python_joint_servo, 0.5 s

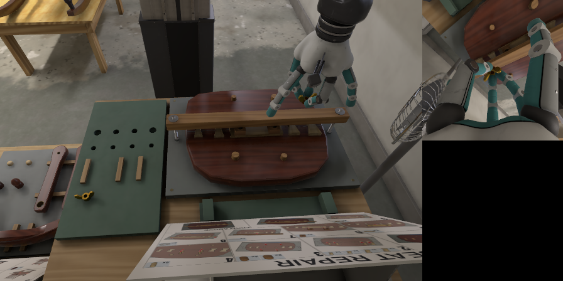R joints -32 43 94 0 42 -154, 545 307 1040, 0 -1 -100, -99 -11 0, 12, tips 0 -14 146, 90 -29 145, 8 11 146, -8 12 146, -89 -29 145. Torso joints 868. Base. Camera 958 70 1435, -61 4 -79, 6 100 1
arm.servo_j([-0.566, 0.754, 1.648, -0.007, 0.740, -2.685])
arm.gripper.move(0.012)
arm.move_thumb(0.000, -0.014, 0.146)
arm.move_index(0.090, -0.029, 0.145)
arm.move_middle(0.008, 0.011, 0.146)
arm.move_ring(-0.008, 0.012, 0.146)
arm.move_little(-0.089, -0.029, 0.145)
torso.move(0.868)
base.move(0.000, 0.000, 0.000)

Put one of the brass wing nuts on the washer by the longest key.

arm.servo_j([-0.752, 0.889, 1.474, 0.008, 0.771, -2.878])
arm.gripper.move(0.000)
arm.move_thumb(0.000, -0.004, 0.140)
arm.move_index(0.090, -0.030, 0.145)
arm.move_middle(0.005, 0.006, 0.143)
arm.move_ring(-0.004, 0.003, 0.141)
arm.move_little(-0.090, -0.029, 0.145)
